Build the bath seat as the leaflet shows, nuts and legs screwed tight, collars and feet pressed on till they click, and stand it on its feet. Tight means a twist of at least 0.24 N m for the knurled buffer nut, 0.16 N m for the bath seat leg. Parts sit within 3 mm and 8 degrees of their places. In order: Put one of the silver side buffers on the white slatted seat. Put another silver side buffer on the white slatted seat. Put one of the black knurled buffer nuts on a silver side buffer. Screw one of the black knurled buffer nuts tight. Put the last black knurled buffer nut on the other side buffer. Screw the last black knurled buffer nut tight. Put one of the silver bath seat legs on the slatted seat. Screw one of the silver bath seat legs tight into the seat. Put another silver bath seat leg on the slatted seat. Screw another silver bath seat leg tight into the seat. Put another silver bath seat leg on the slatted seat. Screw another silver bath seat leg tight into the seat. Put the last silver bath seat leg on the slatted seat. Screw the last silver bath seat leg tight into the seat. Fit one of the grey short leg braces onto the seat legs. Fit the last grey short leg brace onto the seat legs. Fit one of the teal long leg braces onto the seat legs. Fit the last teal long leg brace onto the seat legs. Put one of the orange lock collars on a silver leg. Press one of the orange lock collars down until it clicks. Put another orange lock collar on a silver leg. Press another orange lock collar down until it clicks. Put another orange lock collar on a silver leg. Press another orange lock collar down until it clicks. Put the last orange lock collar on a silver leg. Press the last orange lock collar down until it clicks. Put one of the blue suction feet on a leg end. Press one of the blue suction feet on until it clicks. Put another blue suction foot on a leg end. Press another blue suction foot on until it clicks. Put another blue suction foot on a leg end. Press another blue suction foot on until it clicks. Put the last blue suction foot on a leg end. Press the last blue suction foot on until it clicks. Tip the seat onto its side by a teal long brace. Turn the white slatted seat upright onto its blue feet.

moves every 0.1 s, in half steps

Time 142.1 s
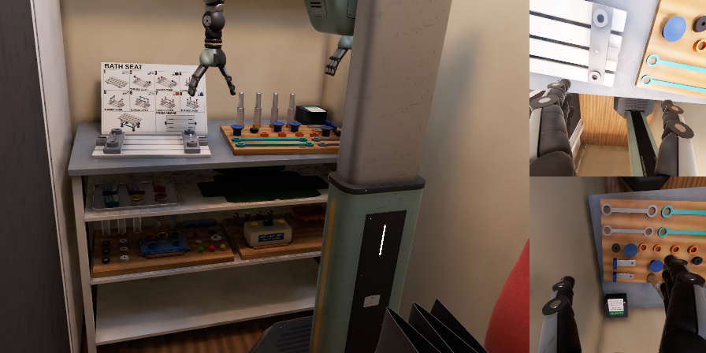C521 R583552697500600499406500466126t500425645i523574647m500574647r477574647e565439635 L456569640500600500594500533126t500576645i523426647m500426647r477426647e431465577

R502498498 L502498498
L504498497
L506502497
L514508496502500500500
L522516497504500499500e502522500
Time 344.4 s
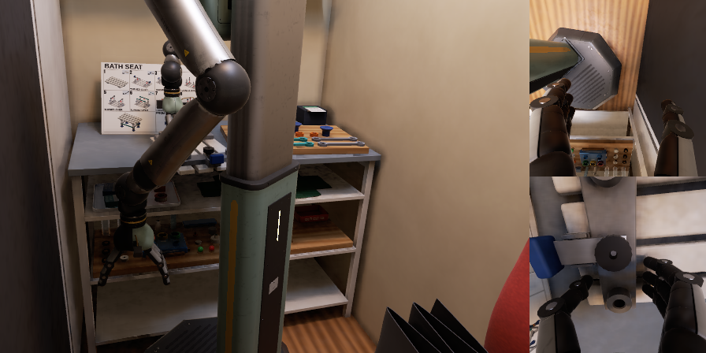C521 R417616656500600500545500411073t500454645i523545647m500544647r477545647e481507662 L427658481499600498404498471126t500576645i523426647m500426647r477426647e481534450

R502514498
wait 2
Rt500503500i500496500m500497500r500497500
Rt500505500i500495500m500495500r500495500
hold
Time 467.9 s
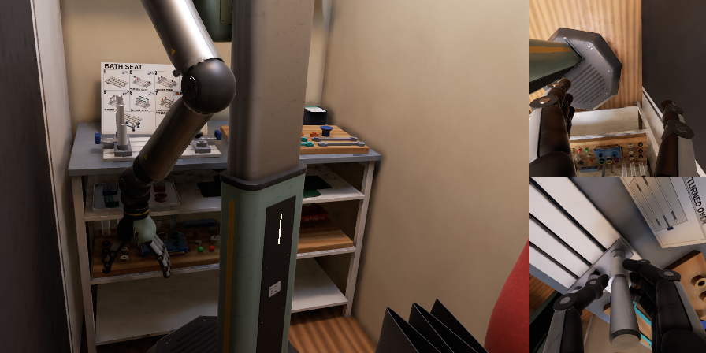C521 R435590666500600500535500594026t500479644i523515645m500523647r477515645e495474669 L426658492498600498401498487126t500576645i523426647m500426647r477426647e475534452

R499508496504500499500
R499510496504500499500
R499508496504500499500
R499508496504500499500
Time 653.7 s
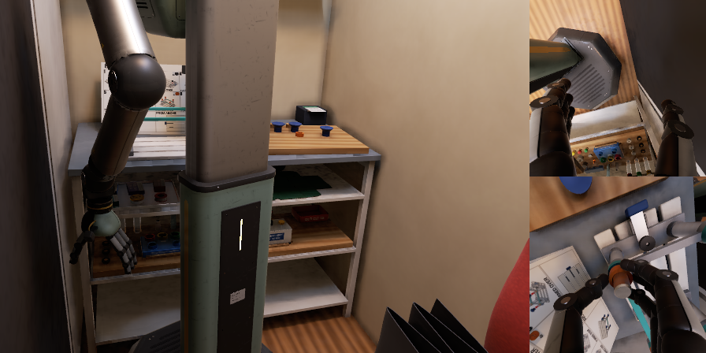C521 R437585667500600493499493400034t500478645i523513644m500529647r477512644e501478659 L402658497498600498400498505126t500576645i523426647m500426647r477426647e443534450

R498480490512500498500t500488500i500519502m500508500r500520502
R500484490510500498500t500492500i500515502m500505499r500516502
R501490492i500508501m500501499r500508501
R501496496502500500500m500498500r500502501
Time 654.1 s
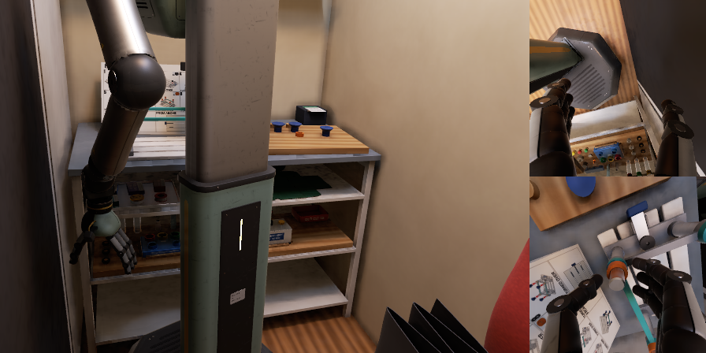C521 R437582666500600500499500400049t500469645i523529646m500535646r477530646e502477659 L402658497498600498400498505126t500576645i523426647m500426647r477426647e443534450

R500498498m500497500
Rm500497500
Rt500502500i500499500m500499500r500499500
Rt500505500i500496500m500496500r500495500
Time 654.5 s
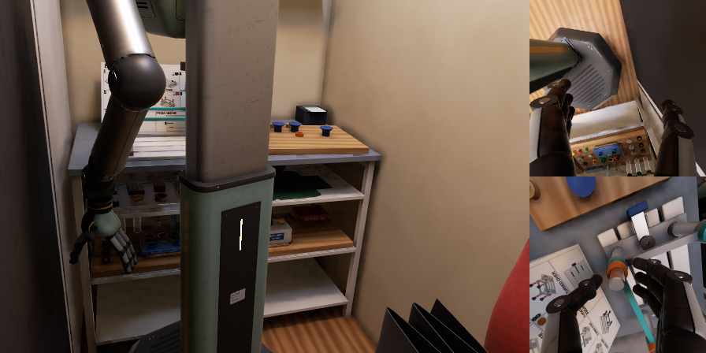C521 R437582666500600500499500400046t500469645i523529646m500533647r477530647e502477659 L402658497498600498400498505126t500576645i523426647m500426647r477426647e443534450

Rt500509500i500492500m500493500r500492500
Rt500511500i500489500m500490500r500489500
Rt500507500i500490500m500488500r500494500
Rt500505500i500496500m500489500r500495500
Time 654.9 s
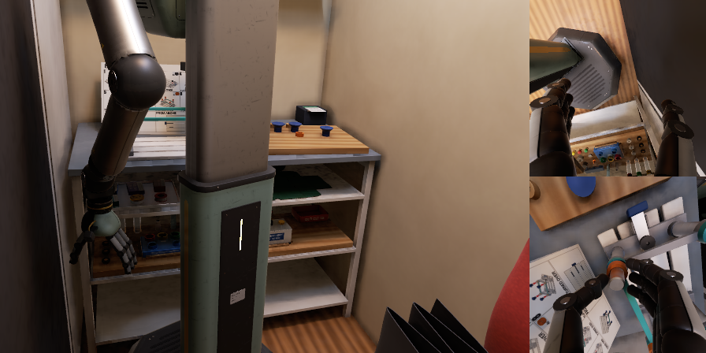C521 R437582666500600500499500400026t500478645i523519646m500522647r477520647e502477659 L402658497498600498400498505126t500576645i523426647m500426647r477426647e443534450

Rt500504500i500496500m500495500r500496500
Rt500501500i500501500m500500499r500499500
Rt500504499i500498500m500500499r500498500
Rt500507497i500497499m500498499r500498499
Rt500509497i500496499m500496499r500497499
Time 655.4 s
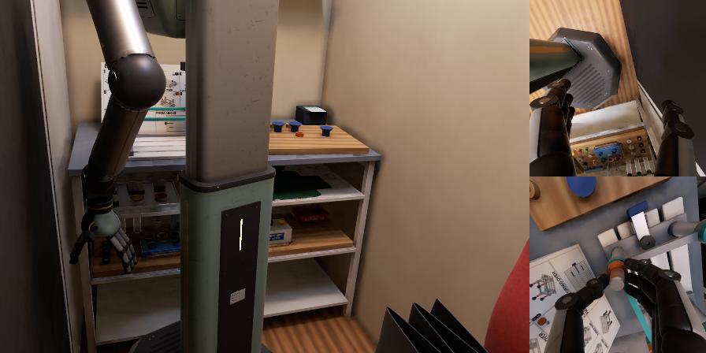C521 R437582666500600500499500400021t500480645i523517646m500519646r477518646e502477659 L402658497498600498400498505126t500576645i523426647m500426647r477426647e443534450

Rr500497499
R501498496i500498500
R501502496i500498500m500496500r500498500
R501506496t500507498
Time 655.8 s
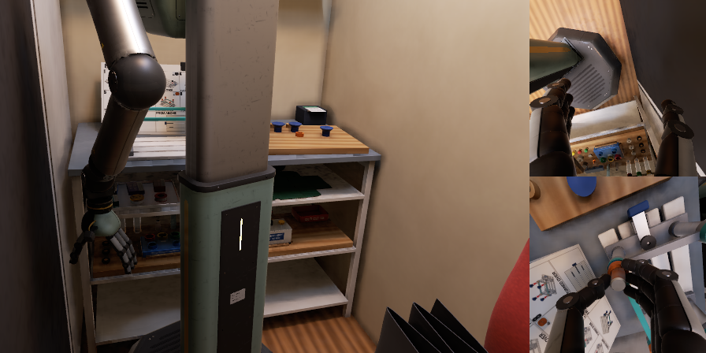C521 R437582666500600500499500400018t500483644i523514645m500518646r477515646e502477659 L402658497498600498400498505126t500576645i523426647m500426647r477426647e443534450

R501510494
R501514494i500499500m500495499r500499500e494504499
R501516494e492504499
R501520494t500506499m500496499e492506499
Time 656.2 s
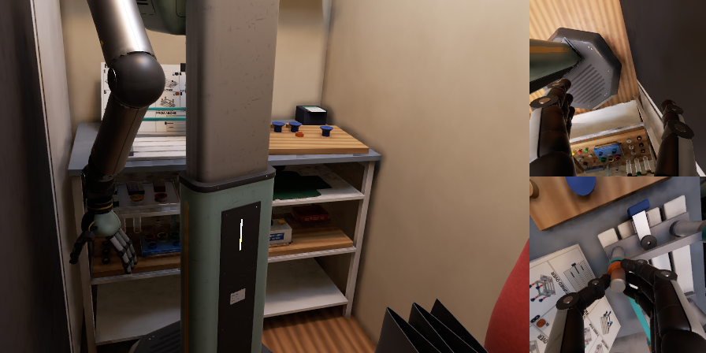C521 R437583666500600500499500400018t500483644i523513645m500518645r477514646e501477659 L402658497498600499400498505126t500576645i523426647m500426647r477426647e442533451

R503524495t500506498
R503526495
R503530495
R503534495
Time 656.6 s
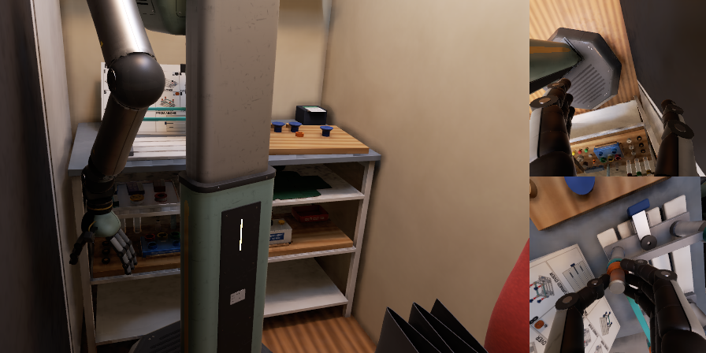C521 R437584666500600500499500400018t500482644i523513645m500518644r477514646e501477659 L403658497498600499400498505126t500576645i523426647m500426647r477426647e442533451

R498500502500500500500t500508498
hold
hold
R500504498t500506498m500495500
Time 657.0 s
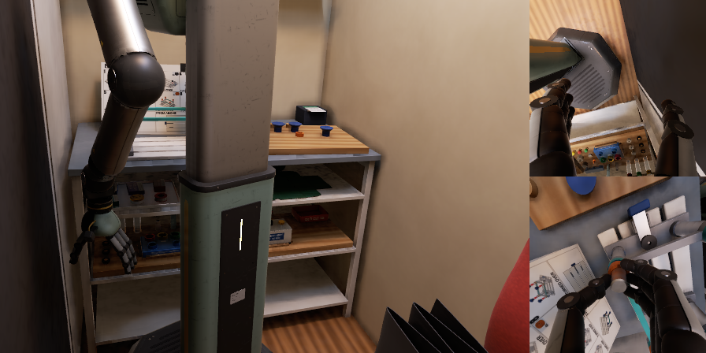C521 R437583667500600499500499400018t500484644i523513645m500519645r477514646e501477659 L402658497498600498400498505126t500576645i523426647m500426647r477426647e442533451

Rr500499500
Ri500499500
hold
Rt500502499i500499500m500498500
R500502498t500499500i500501500m500501500r500501500
Rr500502500
R500498498t500499500i500502500
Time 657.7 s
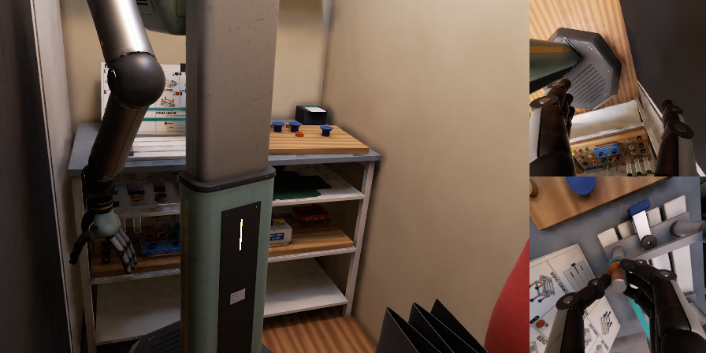C521 R437583667500600500499500400019t500482644i523512645m500519645r477513646e501477659 L402658497498600498400498505126t500576645i523426647m500426647r477426647e442533451

R500480498t500499500i500502500m500502501r500502500
R502456498t500497500i500504500m500503501r500503500
R523438503502504500500t500493500i500509500m500507500r500508500
R550436509500510500500t500490501i500512501m500511501r500512501
